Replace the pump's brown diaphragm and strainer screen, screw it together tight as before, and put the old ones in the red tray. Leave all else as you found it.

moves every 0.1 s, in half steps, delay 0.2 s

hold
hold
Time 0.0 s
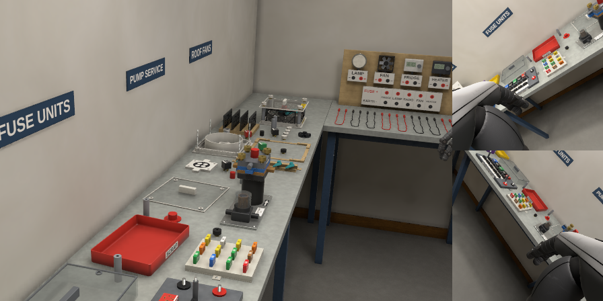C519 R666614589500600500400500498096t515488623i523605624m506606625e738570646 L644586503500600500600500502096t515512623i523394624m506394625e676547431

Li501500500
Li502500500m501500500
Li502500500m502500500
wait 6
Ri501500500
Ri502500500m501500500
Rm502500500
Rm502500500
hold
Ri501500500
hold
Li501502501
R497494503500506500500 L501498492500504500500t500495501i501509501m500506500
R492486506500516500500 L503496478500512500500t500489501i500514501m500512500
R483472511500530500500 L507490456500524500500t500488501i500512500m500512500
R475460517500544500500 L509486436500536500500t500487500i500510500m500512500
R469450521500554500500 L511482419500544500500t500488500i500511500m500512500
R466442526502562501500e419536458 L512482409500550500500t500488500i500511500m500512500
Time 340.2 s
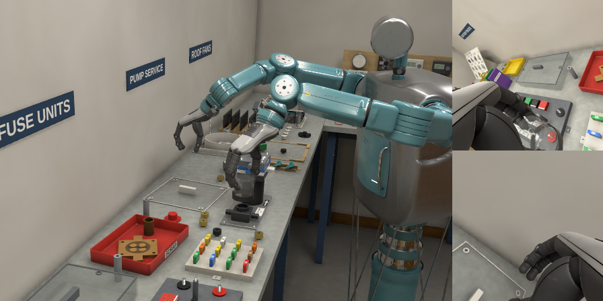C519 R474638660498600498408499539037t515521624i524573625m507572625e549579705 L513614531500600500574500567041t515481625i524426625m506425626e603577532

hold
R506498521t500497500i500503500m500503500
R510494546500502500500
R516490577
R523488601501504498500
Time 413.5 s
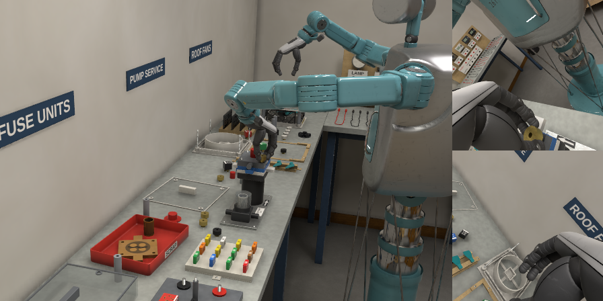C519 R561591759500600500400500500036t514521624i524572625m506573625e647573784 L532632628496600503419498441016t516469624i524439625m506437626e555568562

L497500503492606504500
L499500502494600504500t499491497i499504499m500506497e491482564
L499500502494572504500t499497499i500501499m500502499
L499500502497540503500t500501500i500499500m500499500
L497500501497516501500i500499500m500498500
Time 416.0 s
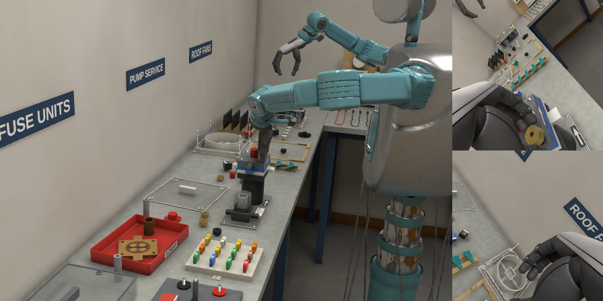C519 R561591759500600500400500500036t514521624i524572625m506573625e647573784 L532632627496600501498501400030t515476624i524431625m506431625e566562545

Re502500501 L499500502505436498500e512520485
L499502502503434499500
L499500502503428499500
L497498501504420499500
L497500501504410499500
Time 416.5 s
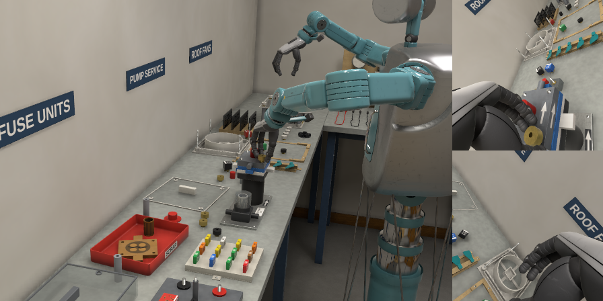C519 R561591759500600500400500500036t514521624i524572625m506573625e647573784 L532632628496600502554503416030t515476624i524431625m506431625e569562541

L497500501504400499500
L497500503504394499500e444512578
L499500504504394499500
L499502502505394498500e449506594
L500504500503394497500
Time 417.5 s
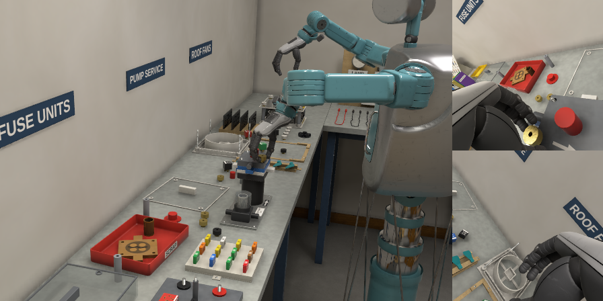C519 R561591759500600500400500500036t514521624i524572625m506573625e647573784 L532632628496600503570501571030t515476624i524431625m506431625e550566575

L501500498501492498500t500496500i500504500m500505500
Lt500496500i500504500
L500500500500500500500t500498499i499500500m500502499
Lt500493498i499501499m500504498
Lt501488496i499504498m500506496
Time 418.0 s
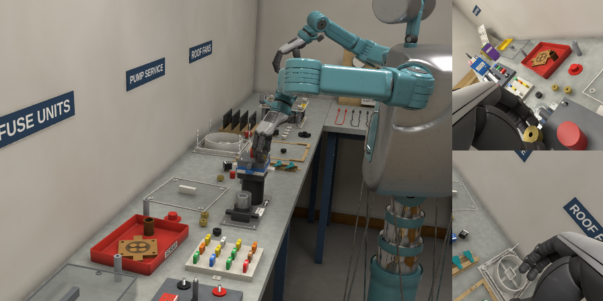C519 R561591759500600500400500500036t514521624i524572625m506573625e647573784 L531632628496600502551500586019t515471625i524437625m506436626e549563581

L500500500500510500500t501487496m500507497
L500500500497548501500t500492498i500503500m500505498e506482477
L500500500497584501500
L501500498497602501500
L501500498495604502500t500490498i499504499m500506498e527482416
L501500498495604502500t500489497m500507498
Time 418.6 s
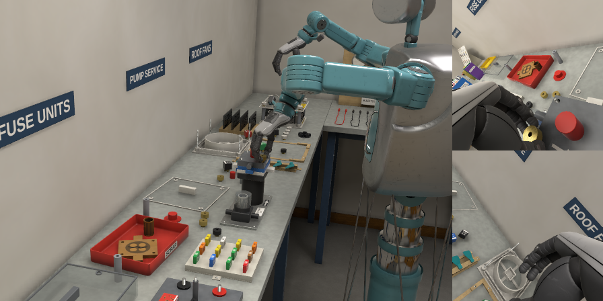C519 R561591759500600500400500500036t514521624i524572625m506573625e647573784 L532632628496600502575502566017t516469624i524437625m506437625e551560576

L501500498495606502500t500487496i499504498e544492407
L501502498497606501500m500507497
L499502497497604501500e555512409
L499500497497600501500i500505499
L499502497496594501500
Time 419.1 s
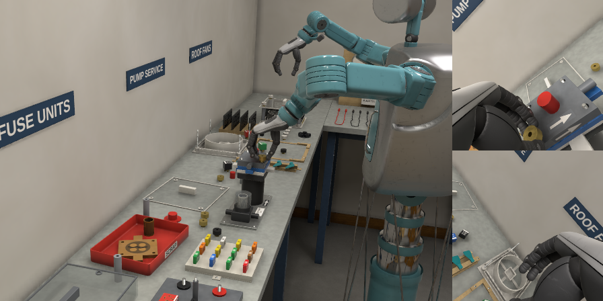C519 R561591759500600500400500500036t514521624i524572625m506573625e647573784 L532632628496600502597504476016t516469624i523437625m506437626e561558553

L498500499497578501500
L498500499499560502500e505468504
L498502499499552502500
L498500499497548501500t499492498i499503499m499506497e494486513
L496500501497550503500t499493498i499502499e494524500
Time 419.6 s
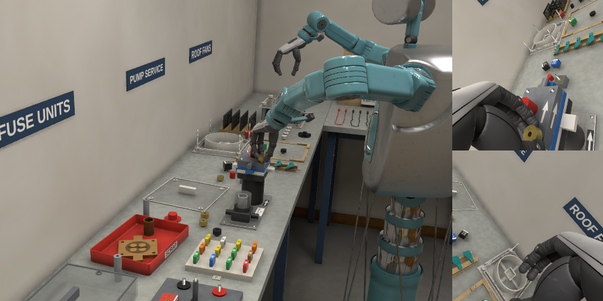C519 R561591759500600500400500500036t514521624i524572625m506573625e647573784 L532632628496600502553504416016t516469624i524438625m507437625e568555544

L498502499497556503500t499491498i499503499e492550491
L498500499497558501500t499489497m500506498e494562494
L498500499497562501500t499487496i499505499m500507498
L496500499497578501500
L498500499495594502500
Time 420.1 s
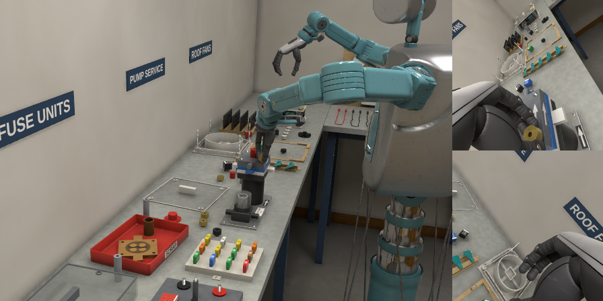C519 R562591759500600500400500500036t514521624i524572625m506573625e647573784 L532632628496600501509502400017t516469624i523437625m506437625e566560544

L497502501495604502500t498488497
L497502501495608502500
L497500501496608501500e454510592
L497502501493606502500
L497502501492606504500e468498593
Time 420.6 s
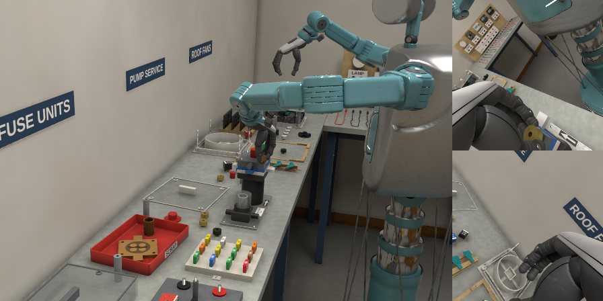C519 R561591759500600500400500500036t514521624i524572625m506573625e647573784 L532632628495600502433498426017t516469624i523437625m506437625e557568557

L499502502492608504500e475488591
L499502502493608502500
L499502502493604502500t498490497i500504499m500506498e489488570
L499500502495576502500t499496499i500501500m500502499
L499500502497542503500t500501500i500499500m500499500
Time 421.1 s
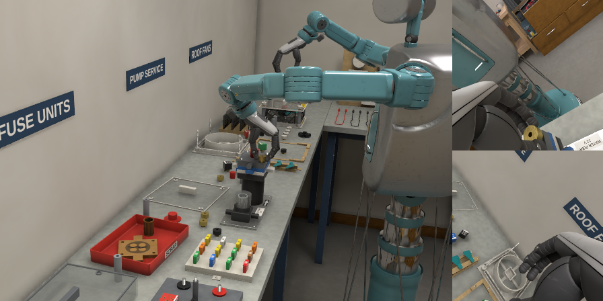C519 R561591759500600500400500500036t514521624i524572625m506573625e647573784 L531632628496600503401496512017t516469624i523437625m506437625e550567579

L499502502497518501500t500501500i500499500m500499500
Lt500502500i500498500m500498500
Lt500502500i500498500m500498500
L499500497t499504500i499496500m500495500
Lt499504500i500496500
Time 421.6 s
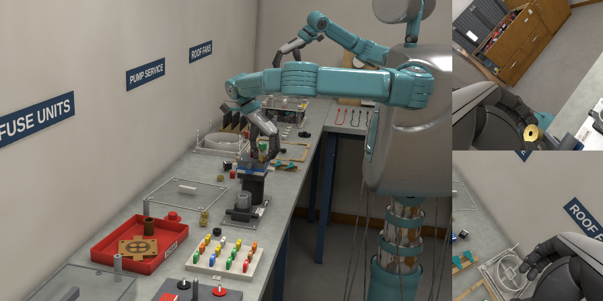C519 R561591759500600500400500500036t514521624i524572625m506573625e647573784 L531633628496600502412495548021t517471624i524435625m506435625e549566586

hold
L500500500500480500500i500499500
L500498500503440499500t499501500
L501498498504408499500e509502444
L501498496505396498500
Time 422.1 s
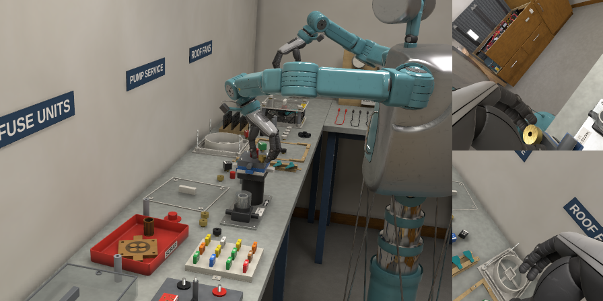C519 R561591759500600500400500500036t514521624i524572625m506573625e647573784 L531633628496600502410495544030t516475624i524431625m506430625e549566585

L501496498505396498500
L501498498505396498500e525502415
L501498498505396498500
L501498498505394498500e542492409
L502498501505394498500
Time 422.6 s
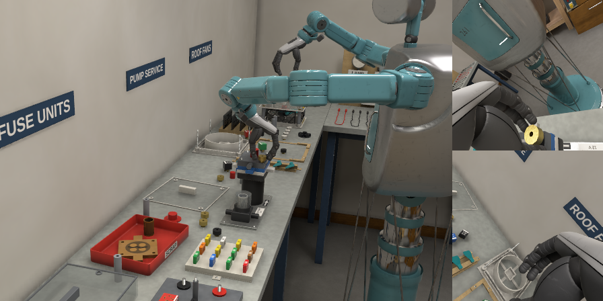C519 R561591759500600500400500500036t514521624i524572625m506573625e647573784 L531632628495600502410496457030t515476624i523431625m506430625e553567567

L502500501505394498500e547486423
L502500501506402500500
L500500500504416499500e537472453
L500498500505426498500
L499498502504430499500
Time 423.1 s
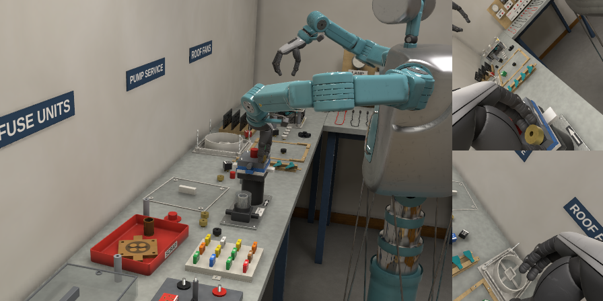C519 R561591759500600500400500500036t514521624i524572625m506573625e647573784 L531632627495600501482500402030t515476624i523431625m506430625e564564547

Re502500501 L501502503503434499500e514496484
L499500502503438497500e512524485
L497502501503436497500
L498500499503428499500
L499498502504418499500
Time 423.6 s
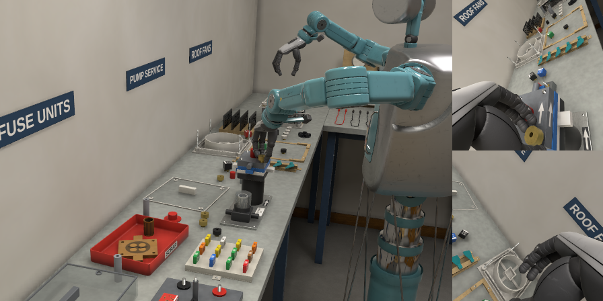C519 R561591759500600500400500500036t514521624i524572625m506573625e647573784 L532632628496600502542503410030t515476624i523431625m506431625e569562541

L497498501504410499500
L497498503504402499500
L497500503504396499500
L499502502504394499500e444510589
L497502501504394499500
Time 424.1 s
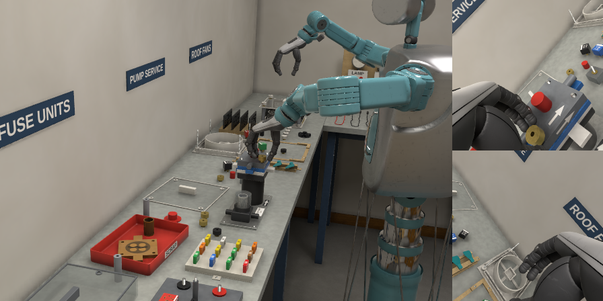C519 R561591759500600500400500500036t514521624i524572625m506573625e647573784 L532632628496600502593504463030t515476624i523431625m506431625e564567547

L499502502505394498500e456514597
L500506500503394497500e464500593
L500504500503394497500e473470598
L500500500501412496500t500495500i500505500m500505500e484456579
L500498500501446498500e493468546
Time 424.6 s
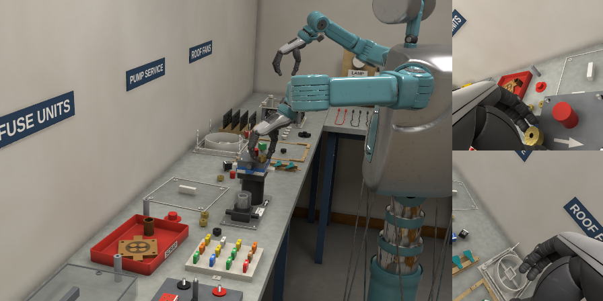C519 R561591759500600500400500500036t514521624i524572625m506573625e647573784 L531632628495600503584502555030t515476624i523431625m506430625e552569570

L500500500500474500500t500495500i500505500m500505500
Lt500495500i500505500m500505500
Lt500498500i500501500m500501500
Lt500494498i500501499m500502498
Lt501488496i499504498m500504497
